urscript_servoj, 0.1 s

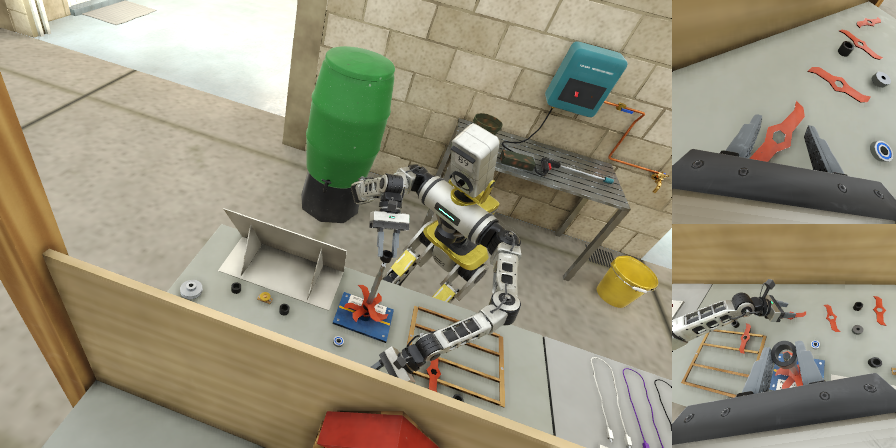R joints 93 4 -44 73 -111 88 7, 545 74 320, 43 59 -68, 81 -59 0, 32. L joints 90 37 -101 52 -81 34 -3, 728 288 50, 70 -21 -68, -28 -96 0, 60. Torso joints 254. Base. Camera 1323 533 1169, -56 -50 -66, -76 63 18
servoj([1.6158, 0.0734, -0.7750, 1.2724, -1.9377, 1.5276, 0.1244]) # right
rq_move(181) # right
servoj([1.5706, 0.6376, -1.7655, 0.9014, -1.4063, 0.5980, -0.0516]) # left
rq_move(116) # left
set_torso([0.254])
set_base([0.000, 0.000, 0.0000])

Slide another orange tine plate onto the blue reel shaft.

servoj([1.6034, 0.0758, -0.7800, 1.2808, -1.9424, 1.5197, 0.1252]) # right
rq_move(254) # right
servoj([1.5577, 0.6339, -1.7629, 0.8935, -1.4042, 0.5891, -0.0594]) # left
set_base([0.000, 0.000, 0.0004])
